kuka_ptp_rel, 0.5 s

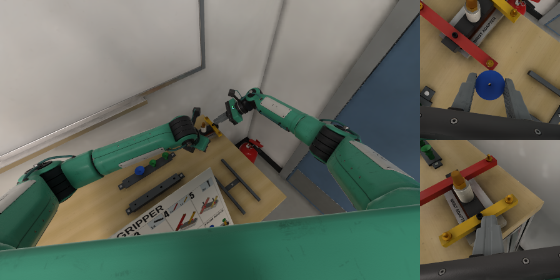R joints 53 22 -66 46 -65 63 -93, 706 -99 56, -1 80 -61, 100 3 3, 0. L joints 48 23 -75 102 -143 76 41, 548 -9 101, 34 -22 -92, -55 -84 0, 38. Torso joints 802. Base. Camera 120 -7 743, 57 -6 -82, -10 -99 0

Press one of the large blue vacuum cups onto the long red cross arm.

R: PTP_REL {A1 0.00, A2 -0.02, A3 0.01, A4 -0.05, A5 0.01, A6 0.02, A7 -0.03}
L: PTP_REL {A1 0.39, A2 -1.53, A3 0.33, A4 -3.34, A5 0.96, A6 -1.38, A7 -1.37}
L: GRIP(27.6)
